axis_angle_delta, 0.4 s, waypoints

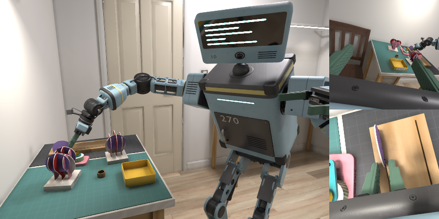R 685 -566 852, 51 -22 -83, -41 -91 -1, 18. L 410 286 1117, 74 -67 -7, -66 -74 10, 110. Base. Camera 992 419 1205, -67 -71 -20, -72 69 -1

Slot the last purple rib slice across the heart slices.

right position: 0.1 0.0 -0.6; rotation: -0.84 0.53 0.01 0.7
left position: 0.0 0.0 0.0
base: 0.0 0.0 0.0
